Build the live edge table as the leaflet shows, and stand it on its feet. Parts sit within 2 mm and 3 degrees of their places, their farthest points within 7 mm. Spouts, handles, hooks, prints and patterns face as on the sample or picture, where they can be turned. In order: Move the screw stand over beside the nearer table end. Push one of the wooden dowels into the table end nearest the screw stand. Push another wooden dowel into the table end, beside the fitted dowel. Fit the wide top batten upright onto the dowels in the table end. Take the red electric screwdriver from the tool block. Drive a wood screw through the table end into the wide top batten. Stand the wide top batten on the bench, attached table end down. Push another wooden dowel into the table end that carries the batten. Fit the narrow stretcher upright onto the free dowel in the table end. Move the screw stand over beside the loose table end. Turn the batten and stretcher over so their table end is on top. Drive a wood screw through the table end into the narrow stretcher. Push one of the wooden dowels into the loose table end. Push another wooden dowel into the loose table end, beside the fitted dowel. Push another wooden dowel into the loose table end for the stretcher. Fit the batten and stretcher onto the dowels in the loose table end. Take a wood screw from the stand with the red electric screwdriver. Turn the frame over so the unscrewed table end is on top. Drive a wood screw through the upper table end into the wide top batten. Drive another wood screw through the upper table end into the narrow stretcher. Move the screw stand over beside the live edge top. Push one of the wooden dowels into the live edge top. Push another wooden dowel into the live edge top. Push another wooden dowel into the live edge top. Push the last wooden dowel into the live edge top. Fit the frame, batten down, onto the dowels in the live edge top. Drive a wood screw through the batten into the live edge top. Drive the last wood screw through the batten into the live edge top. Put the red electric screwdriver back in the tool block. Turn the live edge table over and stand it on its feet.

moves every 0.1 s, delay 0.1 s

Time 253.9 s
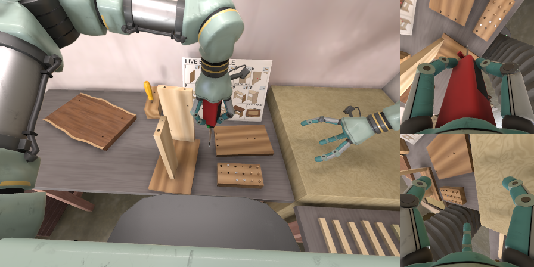C553 R597622335437576517545554429135t500424647i565537647m434537646e638552259 L503583335502600501584499446039t500525645i522484646m472488646e432514320 E502553

R432499516491514521500 L461463530t499468481
R432500516491513521500 L455470529t499468481
R431500516490512521500e486519529 L449476527t499468481
R432500516490512522500e483522532 L445484523t499468481
R432500516489511522500 L443490519t499468481
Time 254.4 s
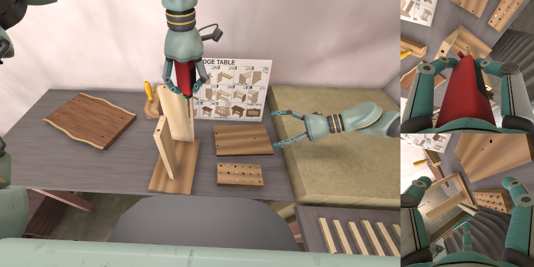C553 R565622343419555522510551414135t500424647i565537647m434537646e633559271 L483569349502600500584499446039t500525645i522484646m472488646e418508314 E502553

R433502516489510522500 L441497513500499501500t499468481
R432504516488509522500 L441503507t499468481
R432505516487508522500 L442511500t499468481
R432506516487506522500 L445519495t499468480
R432507516487505522500 L450528490
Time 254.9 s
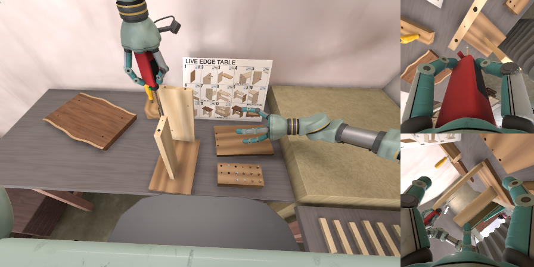C553 R534623351408529527483531407135t500424647i565537647m434537646e621577284 L457571353501600500584499446039t500525645i522484646m472488646e400511307 E502553

R434508515487504521500 L455535487
R440507514488504520500 L460542484500500501500
R449506511490504517500e457537516 L464546482t499468481
R462504508492503513500e465527511 L467548480t499468481
R475502505495502508500e475517508 L469548480t499468481
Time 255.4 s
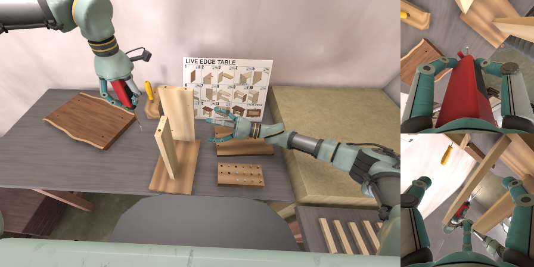C553 R506626358404505529471505404135t500424647i565537647m434537646e603596292 L438590347501600500584500446039t500525645i522484646m472488646e384523299 E502553

R488500502497501505500 L472543482t499468480
R496499500499501502500 L476537485t499468480
L483526488t499468481
R501498499 L489517491t499468481
L495507495t499468481
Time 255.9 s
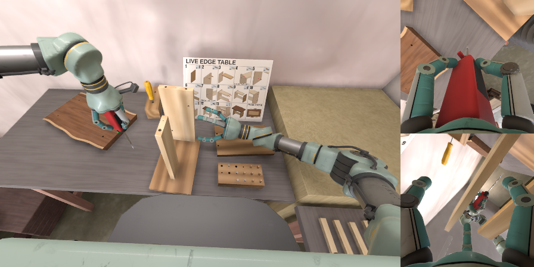C553 R501627360405500531469500405135t500424647i565537647m434537646e600598293 L426609341501600500584500446039t500525645i522484646m472488646e375533294 E502553

Lt499468480
Lt499468480
Lt499468480
Lt499468481
Lt499468481
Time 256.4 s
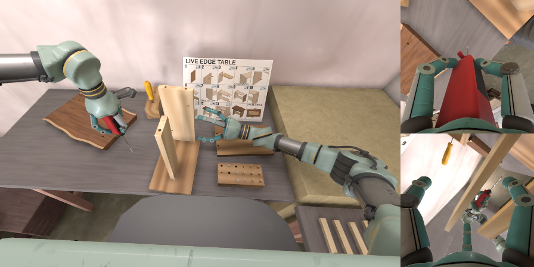C553 R501627360405500531469500405135t500424647i565537647m434537646e600598293 L425610340500600500584500446039t500525645i522484646m472488646e375534293 E502553

Lt499468481
R502498498 L502497499t499468480
R503498498 L503497499t499468480
Lt499468480
R502499498 L502497498t499468481
Lt499468481
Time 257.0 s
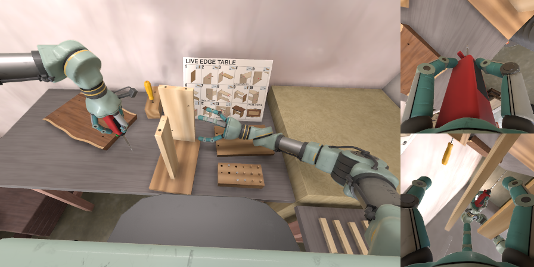C553 R502627360405500530470500405135t500424647i565537647m434537646e600598292 L426610340500600500584500446039t500525645i522484646m472488646e375534294 E502553

Lt499468480
Lt499468480
R500498499 Lt499468480
R497498500 Lt499468481
R492498501 Lt499468481
R485498502 Lt499468480
R478498503 Lt499468480
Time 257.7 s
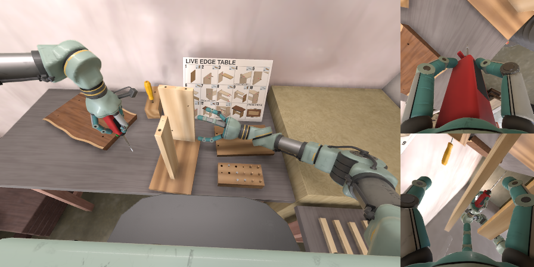C553 R499627360405500530470500405135t500424647i565537647m434537646e598599293 L426610340500600500584500446039t500525645i522484646m472488646e375533294 E502553

R472498504 Lt499468480
R468498505 Lt499468481
R469499506 Lt499468481
R471498506 Lt499468480
R477499507 Lt499468480
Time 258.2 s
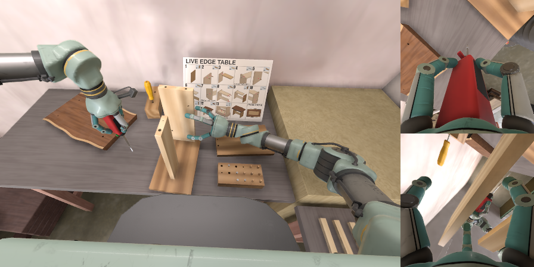C553 R486627363405500530470500405135t500424647i565537647m434537646e588601298 L426610340500600500584500446039t500525645i522484646m472488646e375533294 E502553

R482498507 Lt499468480
R489499508 Lt499468480
R493498507 Lt499468480
R497498505 Lt499468480
R498498502 Lt499468480
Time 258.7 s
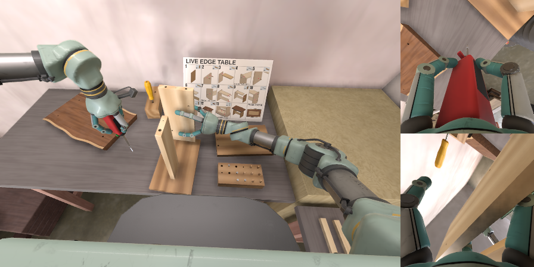C553 R480627367405500530470500405135t500424647i565538647m434538646e581601301 L426610340500600500584500446039t500525645i522484646m472488646e375533294 E502553

Lt499468480
Lt499468480
Lt499468480
Ri501500500m501499501 Lt499468480
Lt499468480
Rt500509500i495496499m507495500 Lt499468480
Rt500524504i496496499 Lt499468480
Rt500535504m506494500 Lt499468480
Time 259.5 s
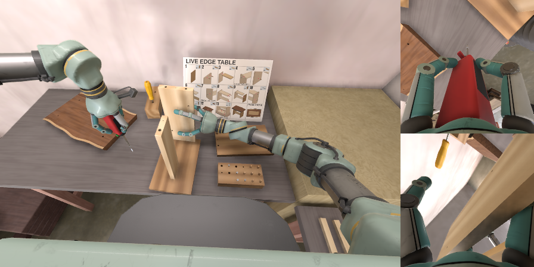C553 R479627368405500530470500405126t500433648i563537646m438537646e581601302 L426610340500600500584500446039t500525645i522484646m472488646e375533294 E502553

R502499500t500535501i495494499m508492500 Lt499468480
Rt500538494i494493500m507491501 Lt499468480
Rt500539486i493492502m506490502 Lt499468480
Rt500537480i495494503m503491503 Lt499468480
Rt500532473i497496504m500494503 Lt499468480
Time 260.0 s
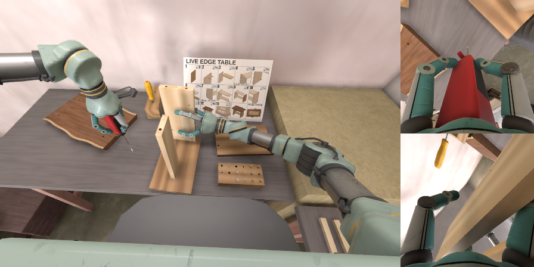C553 R479627368405500530470500405077t500494638i558532646m441532647e581601302 L426610340500600500584500446039t500525645i522484646m472488646e375534294 E502553

Rt500525475i498499504m499497503 Lt499468480
Rt500522478i500501503m497500502 Lt499468480
Rt500520481i504501501m496500501 Lt499468480
Lt499468480
R500498495500500500500 Lt499468480
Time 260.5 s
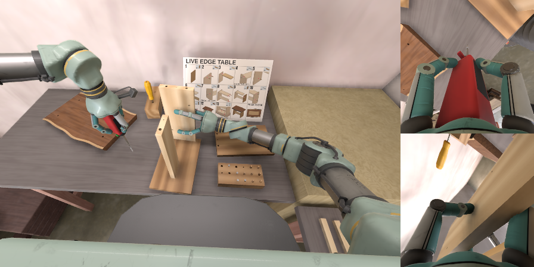C553 R479627368405500531469500405087t500507629i561540649m436540648e581601301 L426610340500600500584500446039t500525645i522484646m472488646e375533293 E502553

Lt499468480
Lt499468480
Ri505495497m498496498 Lt499468480
Ri511494495m493495496 Lt499468480
Ri515492493m490494495e498492507 Lt499468480
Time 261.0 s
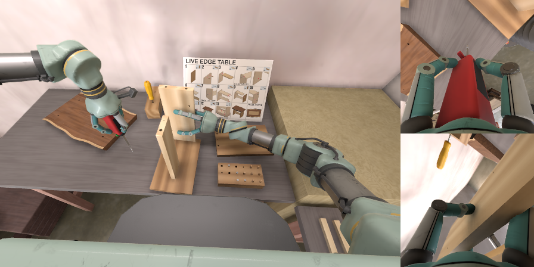C553 R479627368405500531469500405092t500508628i564541646m435541646e581601301 L426610340500600500584500446039t500525645i522484646m472488646e375533293 E502553

Ri513488493m491490495e498486511 Lt499468480
Ri505484497m497485498e498482513 Lt499468480
Ri497482501m506480502e497481513 Lt499468480
Re496480514 Lt499468480
Re495480514 Lt499468480
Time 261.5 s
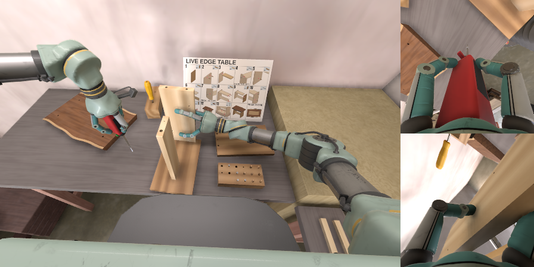C553 R479627368405500531469500405098t500509628i573539641m431540642e581594306 L426610340500600500584500446039t500525645i522484646m472488646e375533293 E502553

Re493479514 Lt499468480
Re491479514 Lt499468480
Re490478514 Lt499468480
Re488478514 Lt499468480
Re486478514 Lt499468480
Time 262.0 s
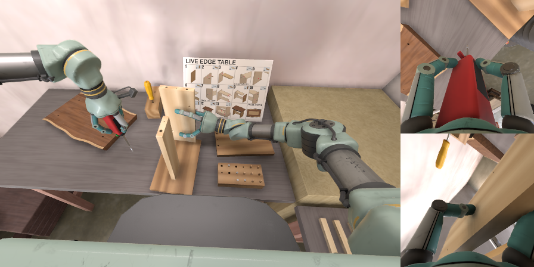C553 R479627368405500530470500405098t500509628i573539641m431539642e578585312 L426610340500600500584500446039t500525645i522484646m472488646e375533293 E502553

R501498498e484477513 Lt499468480
Re484481511 Lt499468480
Lt499468480
Lt499468480
Lt499468480
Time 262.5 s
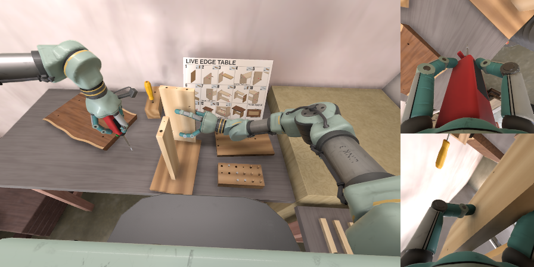C553 R479627368405500530470500405098t500509628i573539641m431539642e574578315 L426610340500600500584500446039t500525645i522484646m472488646e375534293 E502553

Lt499468480
Lt499468480
Lt499468480
L498497499t499468480
R501496498499500500500 L493496499t499468480
R501494498497500501500 L485494500t499468480
R501491498495500501500e503498500 L477493500t499468480
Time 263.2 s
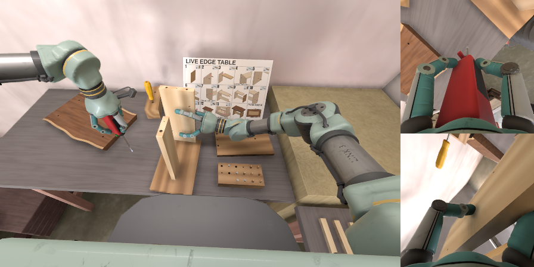C553 R479627368405500530470500405098t500508628i573538641m431539642e574578315 L424610340500600500584500446039t500525645i522484646m472488646e374533292 E502553

R501487498493500502500 L468491499t499468480
R501483498490500502500 L462489498t499468480
R500482496487500503500 L461488498t499468480
R499482495483500504500i497490500m502477502e505489502 L465489499t499468481m546525465
R498483492478500505500i497492500m500474502e506491501 L472491499t499468481
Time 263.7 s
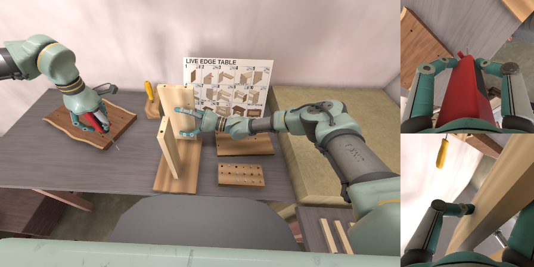C553 R479623367405501531469490405096t500507629i575530641m435546642e578575315 L408606341501600500584500446039t500525645i522484646m472488646e367534282 E502553

R497485489473500505500i498492499e504488503 L481493499t499468480
R496487486469500505500e499483506 L490495499t499468480
R496490485467500505500m499474502e496482507 Lt499468480i461523470
R495492484467500505500e497487505 L500497498t499468480
R494492484467500505500 Lt499468481
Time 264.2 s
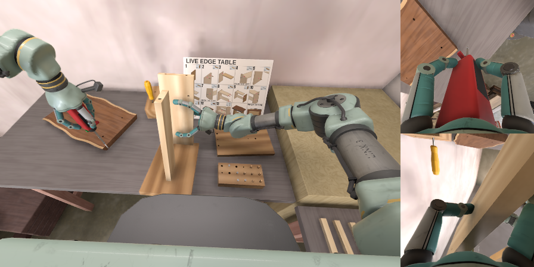C553 R477619362405507529471450418095t500506629i575528639m435546642e581570316 L401605341501600500584500446039t500525645i522485646m472488646e366534280 E502553

R494493483467500505500 Lt499468480i461522470
R494494482468500506500 Lt499468480
R494495482468500505500i499494500 Lt499468480
R494495482468500505500i499492499e497496502 Lt499468480
R494494482468500505500e497496502 Lt499468480
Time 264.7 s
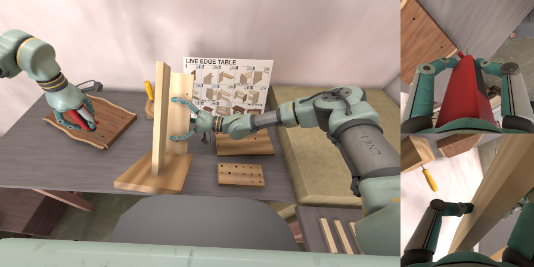C553 R474618355404512525476418448093t500505631i575524639m435545643e581566317 L401605341500600500584500446039t500525645i522485646m472488646e366534280 E502553

R494495482468500505500i498495498e495495503 Lt499468480
R494495481468499505500t500519480m499476502 Lt499468480
R493495481468499505500t500519479i497497499 Lt499468480
R493494480469500506500 Lt499468480
R493494480469500505500e494499502 Lt499468480
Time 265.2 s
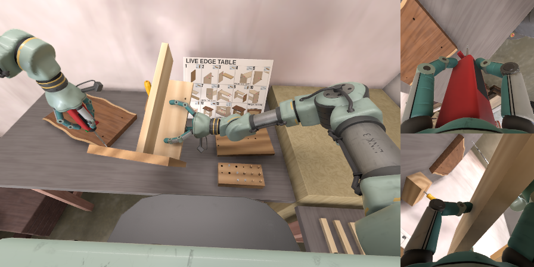C553 R470617347403515518482402488091t500504631i574524637m434543643e579564317 L401605341500600500584500446039t500525645i522485646m472488646e366534280 E502553

R494495480469500505500e496501501 Lt499468480
R494495481470499505500e492496503 Lt499468480
R494496481470499505500 Lt499468480
R493495481470499505500i499491499e491499503 Lt499468480
R493495481471500505500i499490498m502482502e490500503 Lt499468480
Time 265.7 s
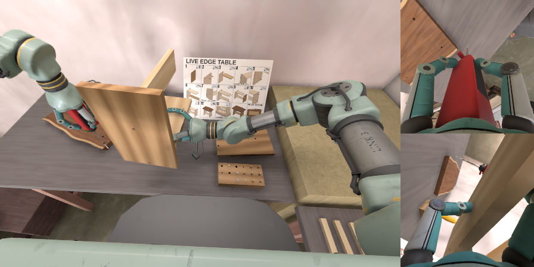C553 R466617339402516510488406531091t500504631i573527638m432539643e578564318 L401605341500600500584500446039t500525645i522485646m472488646e366534280 E502553

R493495481472500505500m503483502 Lt499468481
R494495481473500505500e492502502 Lt499468481
R494495482474500505500m504485502e493506501 Lt499468480
R494495482474500505500e493505501 Lt499468480
R494495481474500505500e494508500 Lt499468480
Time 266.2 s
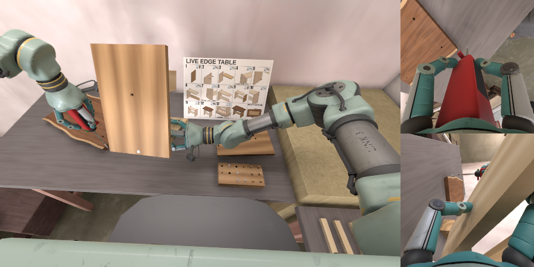C553 R463617332401512505494424565090t500504631i572528638m431536643e576565318 L401605341500600500584500446039t500525645i522485646m472488646e366534280 E502553

R493495481474500505500 Lt499468480
R493496481475500506500 Lt499468481
R493496481475500506500 L501497498t499468481
R493498481476499505500i501485498 Lt499468480
R494497483478499505500m506492502 Lt499468480
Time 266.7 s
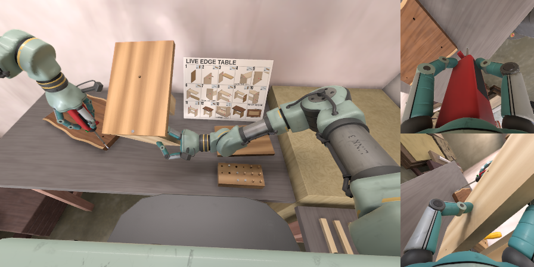C553 R459616323400505501499465593090t500504631i570534638m430531644e573569318 L401605341500600500584500446039t500525645i522485646m472488646e366534280 E502553

R495498485482500504500i502482497m507494503e496512498 Lt499468480
R497498487487500503500m507496503e500515496 Lt499468481
R498497490495500502500t500518481i504480497m505497503e501511497 Lt499468481
Re498505499 Lt499468480
R500496496506500501500 Lt499468480
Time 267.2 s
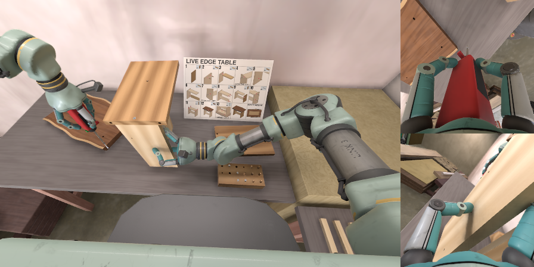C553 R457617319400501500500488599088t500504631i569536639m433531646e573574317 L401605341500600500584500446039t500525645i522485646m472488646e366534280 E502553

R501496498507500500500 Lt499468480
R501496498508500500500 Lt499468481
Lt499468481
Lt499468480
Lt499468480
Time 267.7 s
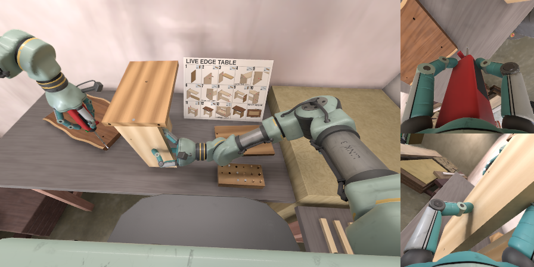C553 R457617318400501500500485599088t500504631i569536639m433531646e573575317 L401605341500600500584500446039t500525645i522485646m472488646e366534280 E502553

Lt499468480
R501496499505500500500 Lt499468481
Lt499468481
L502497497t499468481
Lt499468480
Lt499468480
Lt499468480
Lt499468481
R502497498 Lt499468481
R502500499504502501500 Lt499468481
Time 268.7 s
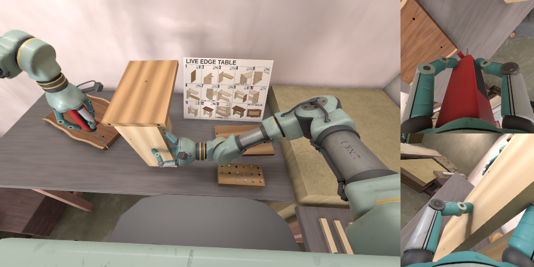C553 R457617319400501500500485599088t500504631i569536639m433531646e573574317 L401605341500600500584500446039t500525645i522485646m472488646e366534280 E502553

R502504500502504502500 Lt499468480
R502508501500506504500 Lt499468480
R502510501499507505500 Lt499468480
R502510500499507505500 Lt499468481
R501508500501505503500 Lt499468481
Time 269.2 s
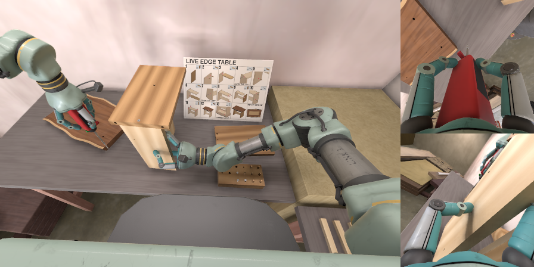C553 R457622320401495510510493599088t500504631i569536638m433531646e574584313 L401605341500600500584500446039t500525645i522485646m472488646e366534280 E502553

R501505499 Lt499468481
R500503498 Lt499468480
R500501498 Lt499468480
R501501498 Lt499468481
Lt499468481
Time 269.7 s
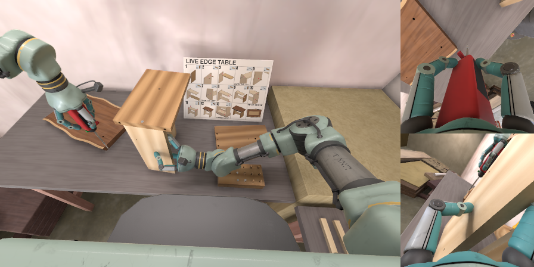C553 R457624320401495511511493599088t500504631i570537639m434530646e574587312 L401605341500600500584500446039t500525645i522485646m472488646e366534280 E502553

Lt499468481
Lt499468480
Lt499468480
Lt499468481
Lt499468481
Lt499468481
R502502499500501500500t500510491i501491499m501498500 Lt499468480
R503501500t500501500i500500501m499500500 Lt499468480
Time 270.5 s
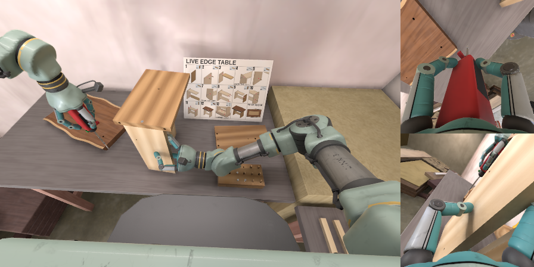C553 R457624321401495511511494599088t500504631i570536639m435531646e573587313 L401605341500600500584500446039t500525645i522485646m472488646e366534281 E502553

R503501502t500499500i501501500m498500500 Lt499468481
R503500503t500498500i502502499m497500500 L501497499t499468481
R502499504t500497499i503502499m496501500 Lt499468481
R502498504t500484505i503502501m494505500 Lt499468480
R502498502500500501500t500457511i505504504m496507500 Lt499468480
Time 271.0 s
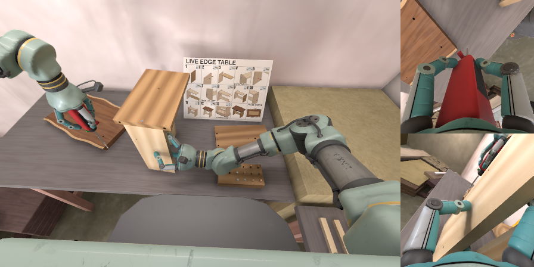C553 R457624323401495511512493599098t500492636i574540639m428534646e573586313 L401605341500600500584500446039t500525645i522485646m472488646e366534281 E502553

R501499500t500429510i502503506m499507501 Lt499468481
Rt500441508i498501506 Lt499468481
Rt500468502 Lt499468481
R501498498t500488500i496499503m501501500 Lt499468480
Rt500497500i497499502 Lt499468480
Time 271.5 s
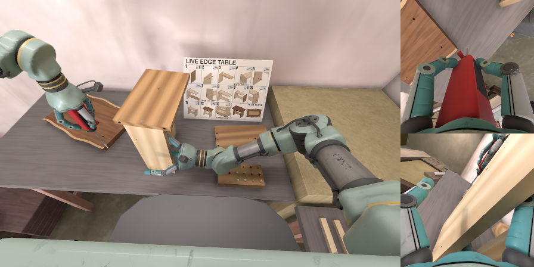C553 R457624322401495511511493599142t500426647i573542646m429540647e573586313 L401605341500600500584500446039t500525645i522485646m472488646e366534280 E502553

L502493499t499468481
R502498499 L504487500t499468481
R504498499i498499500 L507475500500499500500t499468481
R505498499i496498500 L510462501500498500500t499468480
R507499499i495497500 L513448502500497500500t499468480
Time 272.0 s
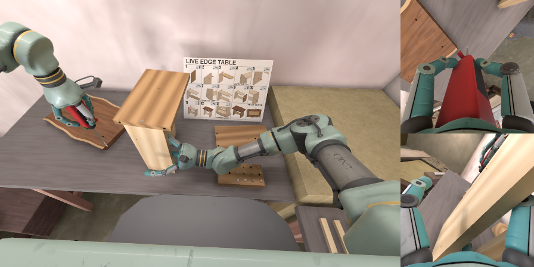C553 R458624323401495511511493599142t500425646i570540647m429541647e574586313 L403598342501600500585500447039t500525645i522485646m472488646e367531281 E502553

R508499500499500500500i496498500e501493503 L515437503500497500500t499468481
R512499499t500499500 L516431504500497501500t499468481
R516498498m502499500 L517429504500496501500t499468481
R522499495m504498500 L518429504500496500500t499468480
R528500493m505498500 L518429504500496500500t499468480
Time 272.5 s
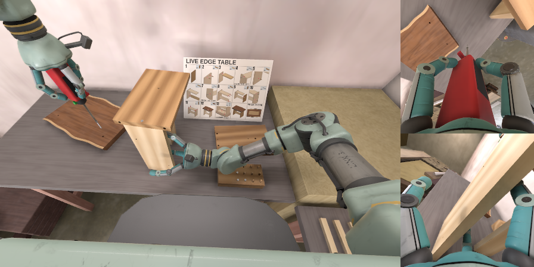C553 R465624322401495511511494599137t500424647i566538647m432539647e578584312 L410565344500600501588500453039t500525645i522485646m472488646e374516283 E502553

R534501491m504498500 L519431504500496500500t499468481
R539500490e533497488 L522435505500495500500t499468481
R543499491e537496485 L529444508500494500500t499468481
R547498492e539494483 L538457511500491500500t499468481
R551496493e541491480 L549471515500489500500t499468480
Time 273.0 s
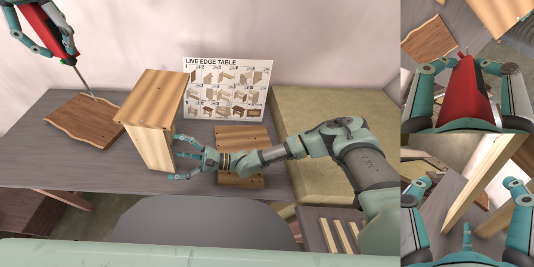C553 R482625319401495511512494599135t500424647i566538647m435537647e594582307 L421541348501600500592499460039t500525645i522485646m472488646e388499288 E502553

R555495495e544490476 L558484518500486500500t499468480
R558494495e544486474 L564493520501485500500t499468481
R560493496e542485472 L567498521501484500500t499468481
R560492496e540484470 L563498519501485500500t499468481
R559492496e537486468 L557498517500487500500t499468481
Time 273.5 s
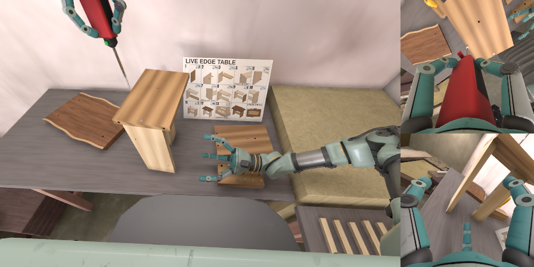C553 R510622317401495511512494599135t500424647i566538647m435537647e614576293 L451537359500600501599500485039t500525645i522485646m472488646e408496301 E502553

R555493496e532488469 L545498512500489499500t499468480
R548494496e526491471 L531498508501492499500t499468480
R537495497 L517498504t499468481
R525496498 L506498501501498500500t499468481
R514497498 Lt499468481
